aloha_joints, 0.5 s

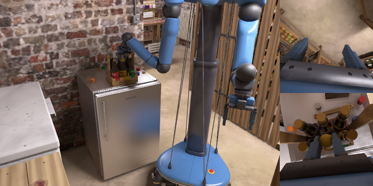R joints 97 1 127 -21 -100 -149, -51 -614 1052, -41 -38 -83, -68 73 0, 33. L joints 0 28 94 0 -109 0, 620 213 1050, 23 0 -97, 0 100 0, 94. Torso joints 770. Base. Camera 1569 129 1626, -84 -31 -44, -34 94 -1
[0.000, 0.483, 1.649, 0.002, -1.903, -0.002, 1.00, 1.699, 0.013, 2.225, -0.368, -1.747, -2.599, 0.35, 0.770, 0.000, 0.000, 0.000]

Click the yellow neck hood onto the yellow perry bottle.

[0.000, 0.482, 1.648, 0.002, -1.901, -0.002, 1.00, 1.698, 0.018, 2.234, -0.370, -1.758, -2.603, 0.00, 0.771, 0.000, 0.000, 0.000]
